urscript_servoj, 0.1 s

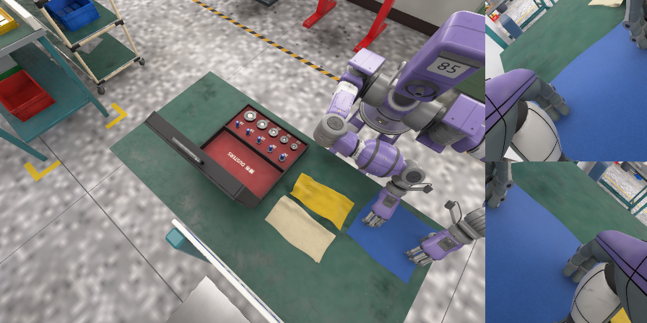R joints 130 -6 -93 99 57 -91 98, 452 185 20, 0 0 -100, 99 14 0, 64, tips 15 7 125, 21 86 125, 4 86 126, -13 87 122. L joints 115 94 -79 124 78 -55 21, 462 353 20, -1 0 -100, -98 21 1, 64, tips 15 -7 124, 21 -86 126, 4 -86 125, -13 -87 122. Torso joints 266. Base. Camera 948 -50 919, -33 -30 -89, -66 75 -1
servoj([2.2745, -0.1131, -1.6250, 1.7312, 0.9966, -1.5907, 1.7182]) # right
rq_move(85) # right
set_thumb([0.015, 0.007, 0.125]) # right
set_index([0.021, 0.086, 0.125]) # right
set_middle([0.004, 0.086, 0.126]) # right
set_ring([-0.013, 0.087, 0.122]) # right
servoj([2.0095, 1.6480, -1.3804, 2.1602, 1.3639, -0.9548, 0.3707]) # left
rq_move(85) # left
set_thumb([0.015, -0.007, 0.124]) # left
set_index([0.021, -0.086, 0.126]) # left
set_middle([0.004, -0.086, 0.125]) # left
set_ring([-0.013, -0.087, 0.122]) # left
set_torso([0.266])
set_base([0.000, 0.000, 0.0000])

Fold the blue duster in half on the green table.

servoj([2.2719, -0.1135, -1.6277, 1.7310, 0.9936, -1.5896, 1.7199]) # right
set_thumb([0.015, 0.008, 0.125]) # right
set_middle([0.004, 0.087, 0.126]) # right
set_ring([-0.013, 0.086, 0.122]) # right
servoj([2.0043, 1.6479, -1.3842, 2.1603, 1.3577, -0.9473, 0.3733]) # left
set_thumb([0.015, -0.008, 0.124]) # left
set_base([0.000, 0.000, 0.0001])
